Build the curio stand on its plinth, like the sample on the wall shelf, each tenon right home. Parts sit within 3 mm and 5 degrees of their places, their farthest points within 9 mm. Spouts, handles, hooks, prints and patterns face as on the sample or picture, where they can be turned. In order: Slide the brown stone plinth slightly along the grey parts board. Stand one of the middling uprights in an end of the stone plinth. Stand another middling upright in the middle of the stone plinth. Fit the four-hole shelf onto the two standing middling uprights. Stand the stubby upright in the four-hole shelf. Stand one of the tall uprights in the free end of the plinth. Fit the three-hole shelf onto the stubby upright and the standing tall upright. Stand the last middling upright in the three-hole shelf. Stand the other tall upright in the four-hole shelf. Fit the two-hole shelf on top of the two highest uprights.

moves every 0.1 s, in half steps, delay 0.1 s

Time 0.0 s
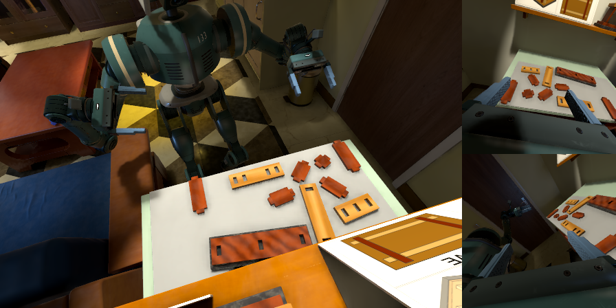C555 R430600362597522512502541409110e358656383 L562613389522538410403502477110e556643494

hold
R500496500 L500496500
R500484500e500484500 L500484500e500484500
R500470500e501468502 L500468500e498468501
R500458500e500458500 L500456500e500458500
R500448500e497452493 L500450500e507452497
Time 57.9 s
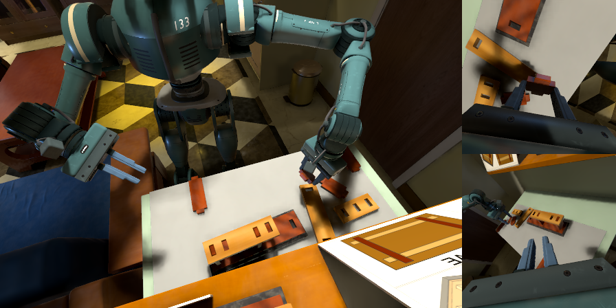C555 R447598301574562476452525416006e363613347 L549644326482598496449494586049e580579398

R573558446499502526500 L448474443482506531500
R570562449500504528500 L448474443482506531500
R570564453500504528500 L450474444482506531500
R571566455500502528500 L450474444483504533500
R568568460502502527500 L450476442483504533500e488512470
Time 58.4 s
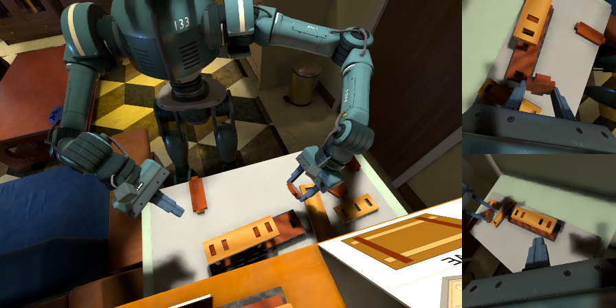C555 R467615287555580475445512417000e385606338 L535637310453587482456495590049e577583391

R563570464501502525500 L450476442482506531500
R552568469500502522500 L450476444482506531500
R540564476498502518500 L451478446482504531500
R528552483500502511500 L458486452483504528500
R517538489500500506500 L465494460486504525500
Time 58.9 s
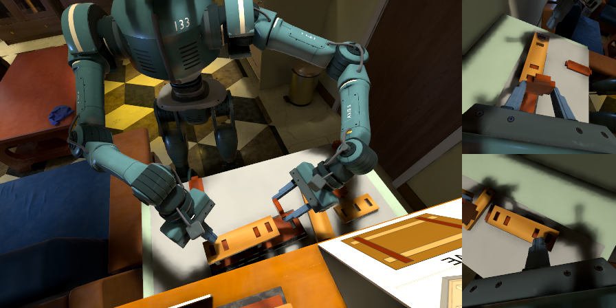C555 R481634279537590476443502418000e404601336 L522630294430565471461498592049e572589382

R507522495 L477508475490504519500
L489518489494502511500
R501500502 L497514497496500506500
hold
hold
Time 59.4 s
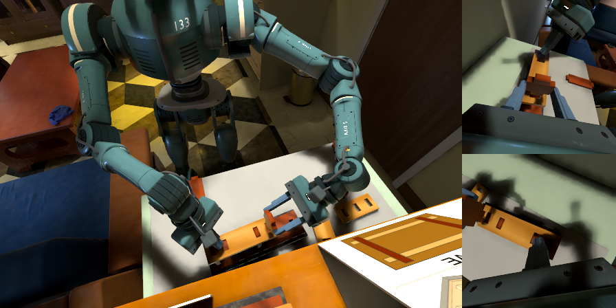C555 R483638278535590476443501418000e405601336 L518633289421553469463501593049e569594380

hold
R500512500 L500510500
R502522499500502500500 L500518500
R502524499 L500520500
R502518499 L500514500
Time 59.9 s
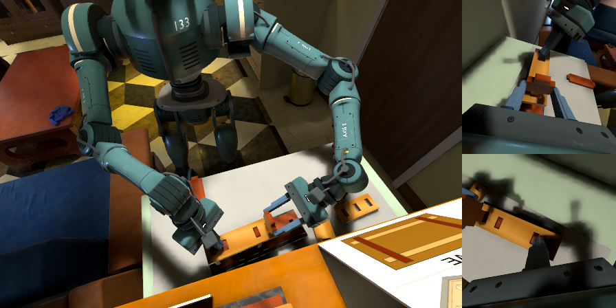C555 R483641277535590476442501418000e406602337 L518635289421553469463500593049e569595380

R500518500 L500514500
R500518500 L500516500
R500520500 L502516499
L502514499
L499510498
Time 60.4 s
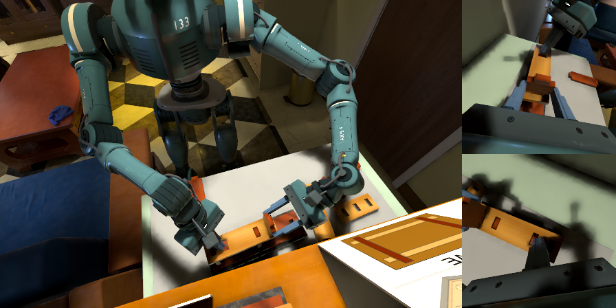C555 R483642277536590475442500418000e406603337 L518639290422553468463501593049e568597380

hold
hold
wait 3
L503502497
hold
hold
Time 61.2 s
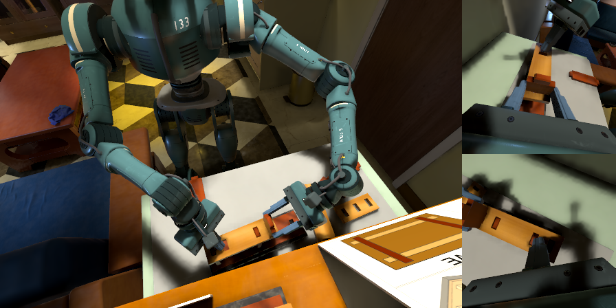C555 R483642277536590475442500418000e406603337 L518640289422554469463501593049e567597379

hold
L501510497
L501516497
L502518499502500499500
hold
hold
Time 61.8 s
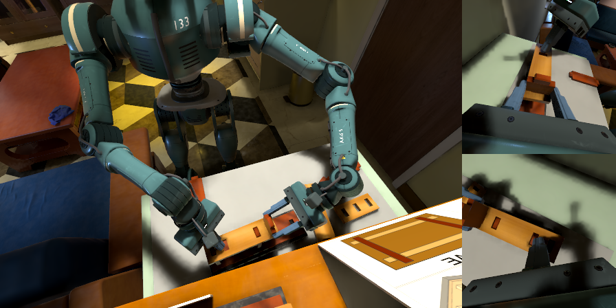C555 R483642277536590475442500418000e406603337 L518640289421552468463501593049e567598379

L502512499
L502506499503500497517
hold
hold
L499500498
hold
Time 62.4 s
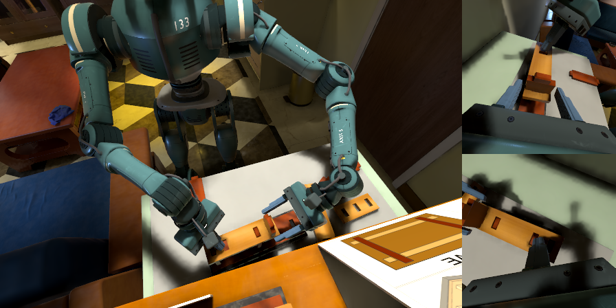C555 R483642277536590475442500418000e406603337 L518640289422554469463500593066e567597379

L501502497
hold
hold
L514488503504498499500
L530474510509494496500
L547470522516488492500
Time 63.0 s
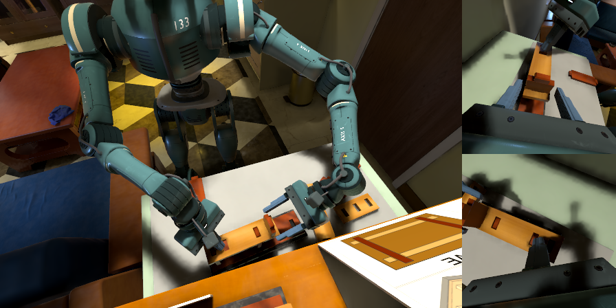C555 R483642277536590475442500418000e406603337 L521637291423556469461498592066e569595381

L557474531523484487500
L558488538525480486500
L555504541527480487506
L555512541527480487500
L555516541526480485500
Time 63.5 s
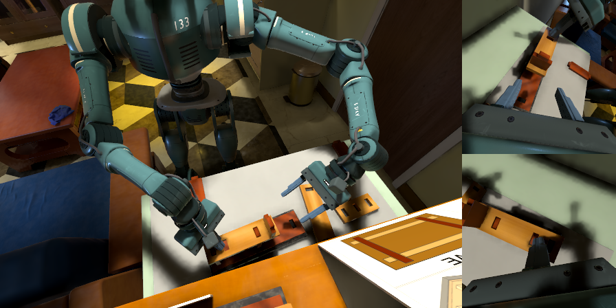C555 R483642277536590475442500418000e406603337 L536635302436572471444483581072e576586391

L553516542526482485500
L553516542529482486500
L552516544529480486500
L552516544526480485500
L554518543526480485500
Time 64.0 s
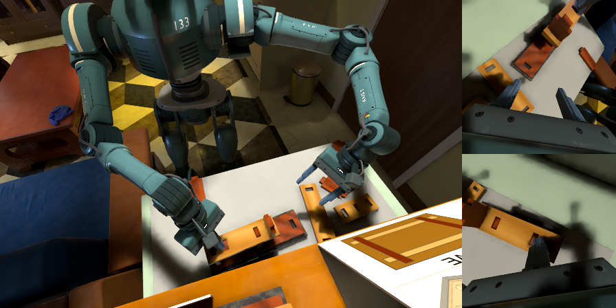C555 R483642277536590475442500418000e406603337 L550639314451585481427472563072e579581398

L553516542526480485500
L552516544526482485500
L552518544526482485500
L554520543529480486500
L554518543529480486500
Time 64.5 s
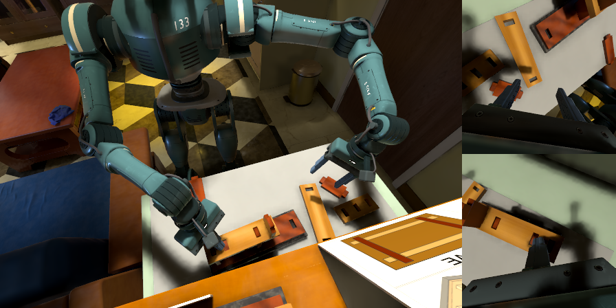C555 R483642277536590475442500418000e406603337 L565643327465594497414469540072e580579402

L552518544526480485500
L551520547526480485500
L551522547526480485500
L552522544526482485500
L552520544526482485500
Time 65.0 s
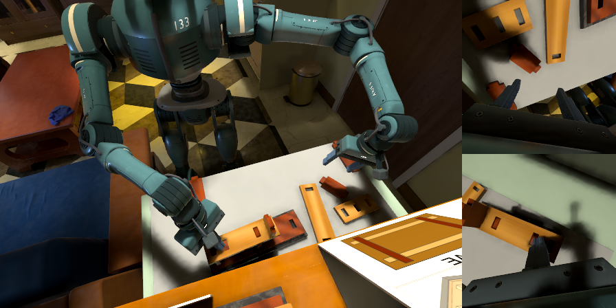C555 R483642277536590475442500418000e406603337 L579648341477596516404474515072e581579403

L550520545526480485500e500496494
L550522545528480485500
L550522545528480485500
L551524547527480487500
L550524545527482487500
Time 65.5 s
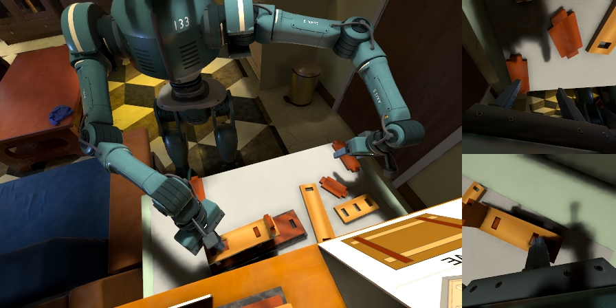C555 R483642277536590475442500418000e406603337 L592654354484591537401487490072e580580401

L543524539525482486500
L534528532521484488500
L521532520516490492500
L512530508510494494500
L505518502
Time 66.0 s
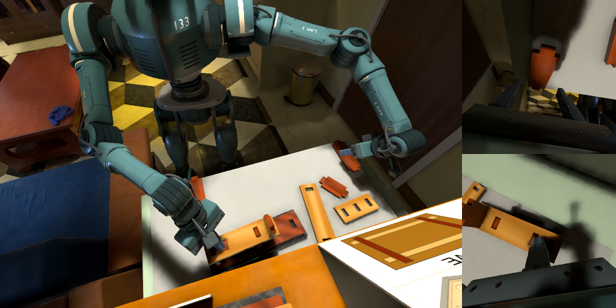C555 R483642277536590475442500418000e406603337 L600661362486585551403499476072e578584395

R498520501 L502506499502498499500
hold
hold
L497518499500502500500
L496536500
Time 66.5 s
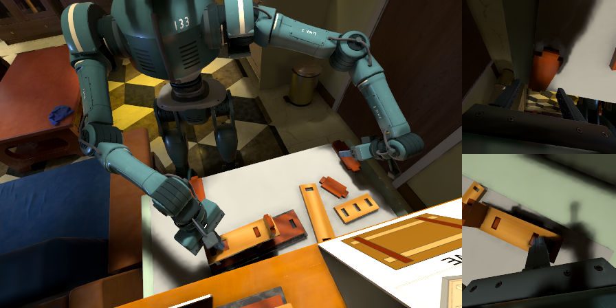C555 R483642277536590475442500418000e406603337 L600663362486585551403499476072e577585394

L497540499
L499534498
L499520498
hold
hold
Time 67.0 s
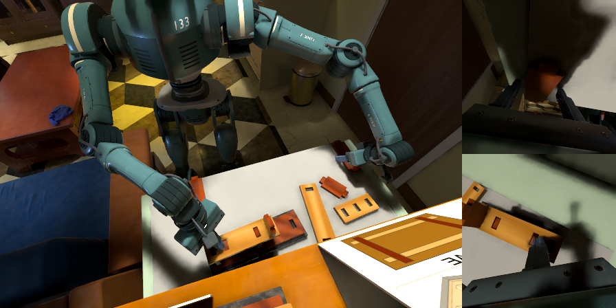C555 R483642277536590475442500418000e405603337 L600670362487585551403499476072e576589391

L501502497500500500460
L501502497500500500460
L499502498500500500460
L500500500500500500460
L502500499500500500460
L501502497500500500490
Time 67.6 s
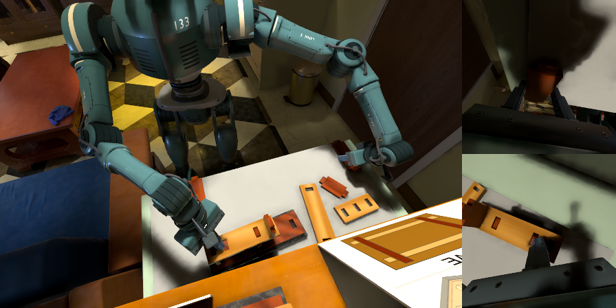C555 R483642277536590475442500418000e405603337 L600670362487585551403499476049e576589392

L501502497500500500490
L499500498500500500490
hold
hold
L502502499
hold
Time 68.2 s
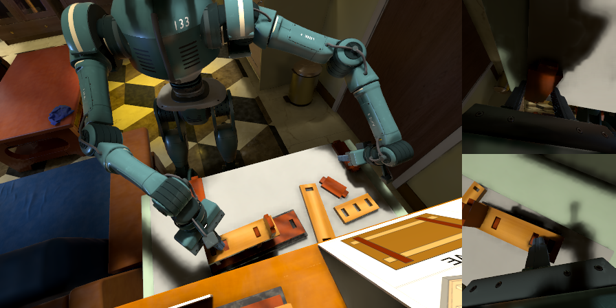C555 R483642277536590475442500418000e405603337 L600670362487585551403499476049e576589392

hold
hold
L499482496497504503500
L496462491491508506500
L489450483484512508500
L479450474477516513500
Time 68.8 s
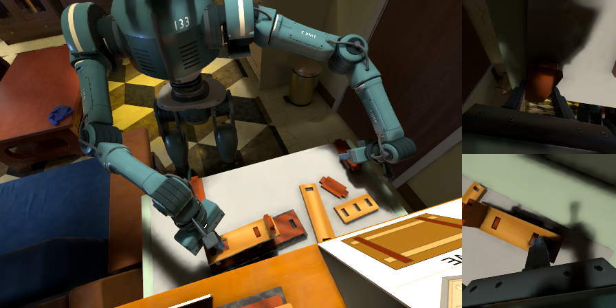C555 R483642277536590475442500418000e405603337 L599665361487587547402496480049e578584397

L470462462475520514500
L464474458475520514500
L461480455474520515500
L460482453474520517500
L460484453474518517500
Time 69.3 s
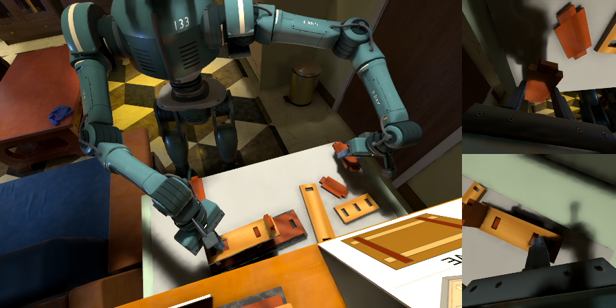C555 R483642277536590475442500418000e405603337 L590655350482595527402481502049e580579403

L460484453474518515500
L459484456474520515500
L459482456474520515500
L461484455474520515500
L461484455474520515500
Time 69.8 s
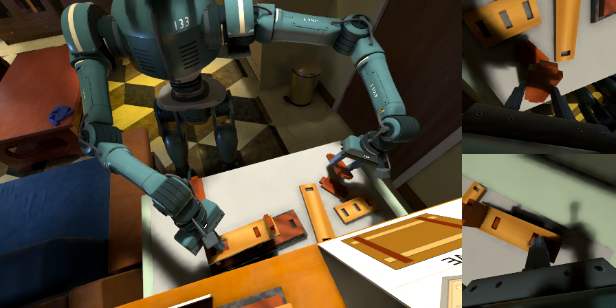C555 R483642277536590475442500418000e405603337 L578650338473596507408472527049e581578405

L458484454474520515500
L458484454474520515500
L458484454474520515500
L459486456475518514500
L459486456475518514500
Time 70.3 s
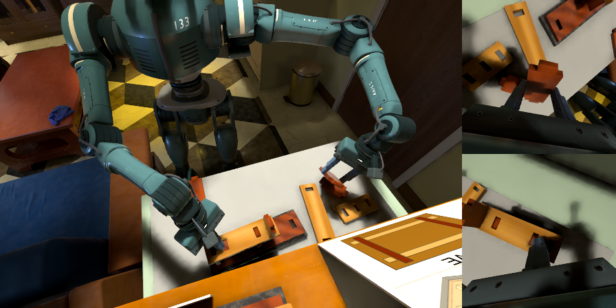C555 R483642277536590475442500418000e405603337 L567645326460591489419471552049e581579403

L459486456474520515500
L458486458474520515500
L460486458474520515500
L459488456474520515500e494508479
Re505510507 L459488456474520517500
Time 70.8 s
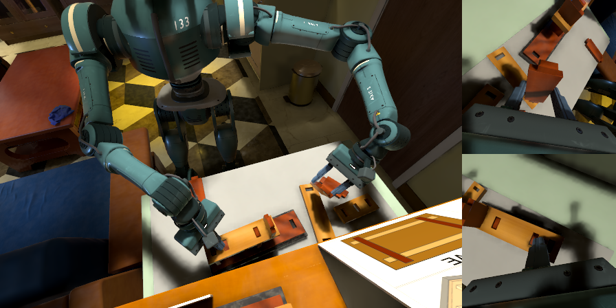C555 R483642277536590475442500418000e405603337 L556641314445580476435477572049e579582399

L457486457474520515500
L458488458474518515500
L459490460474518515500
L461490461475520514500
L466498464477518513500
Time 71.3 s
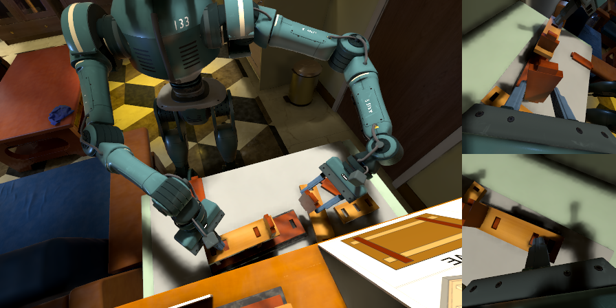C555 R483642277536590475442500418000e406603338 L544637303430565469452490587049e576588391

L471506470479514512500
L483516483484512508500
L493522492490508506500
L499516496
hold
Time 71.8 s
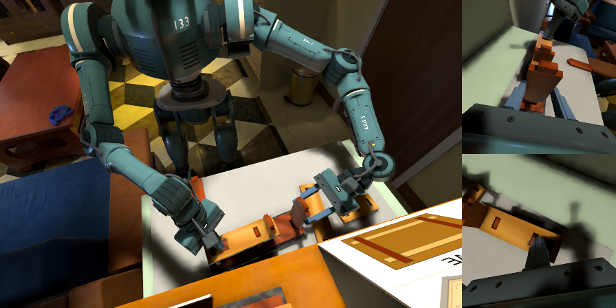C555 R483642277536590475442500418000e406603338 L539640297422553468463501593049e572593386

hold
L501510497
L501518497
L501520497
L501516497
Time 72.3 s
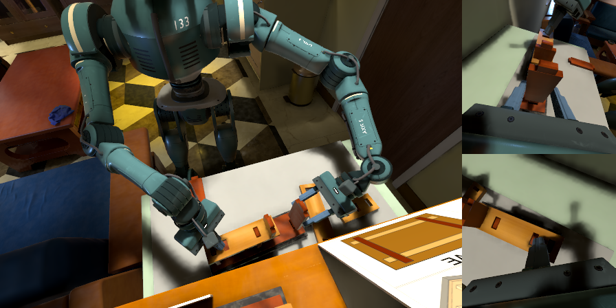C555 R483642277536590475442500418000e406603338 L539643297422554468463501593049e572595386

L501516497
L502516499
L502518499500500500500
L501520497
L501512497
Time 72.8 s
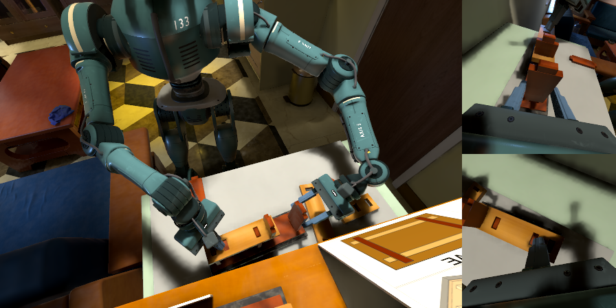C555 R483642277536590475442500418000e406603338 L539647297421553469463501593049e571596385

hold
hold
hold
L501514497
L501522497
hold
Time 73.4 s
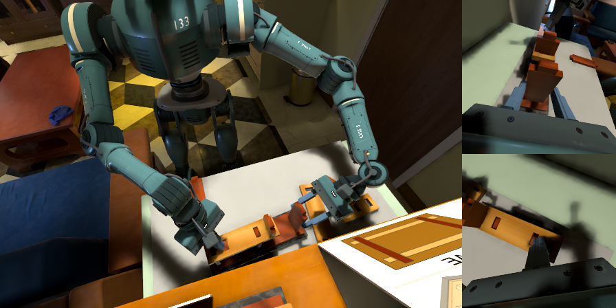C555 R483642277536590475442500418000e406603338 L539648298421553468463501593049e570597384

hold
L499512496
L499506496501500497517
hold
L499502496
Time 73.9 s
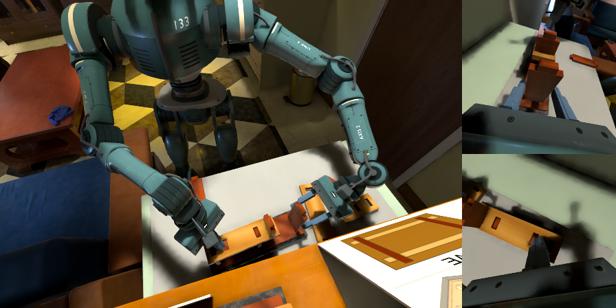C555 R483642277536590475442500418000e406603338 L539648297421554469463501593061e570597384

hold
hold
hold
L517488504501500497500
L534474510503500492500
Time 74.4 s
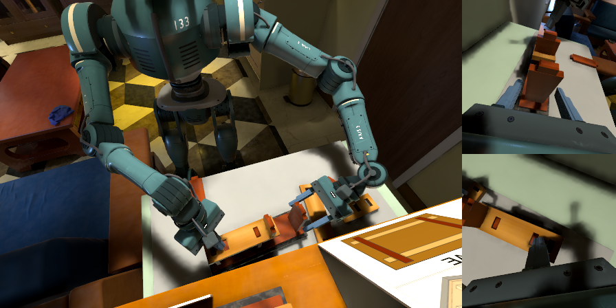C555 R483642277536590475442500418000e406603338 L540647298422554469463501593066e571596385

L558470516507500484500
L579478521510500477500
L594498521512500470500
L599520522513500467500
L599534522512500465500e503478490
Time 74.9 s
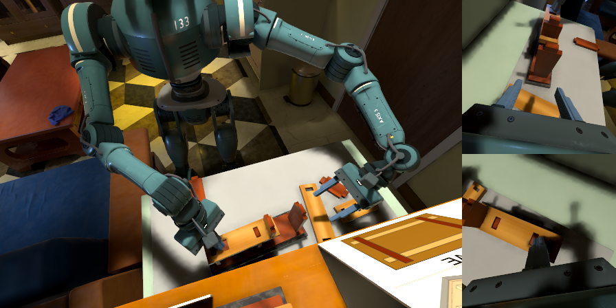C555 R483642277536590475442500418000e406603338 L562644304437573475463501593066e574588387

L599536522512500465500e499486487
L601538521514500464500e494494479
L598544520515500466500
L588546517511500468500
L575550516511500472500
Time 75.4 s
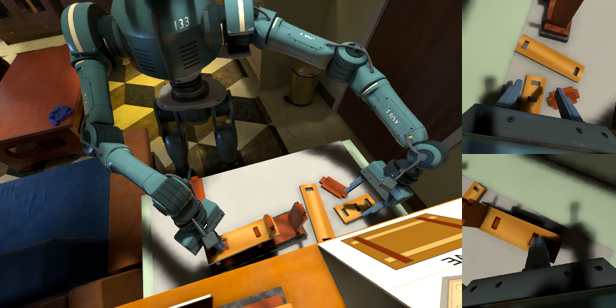C555 R483642277536590475442500418000e406603338 L588655310464592485463501593066e572587382

L549546509507500480500
L522538502504500488500
L506522500
L502510499501500497500
hold
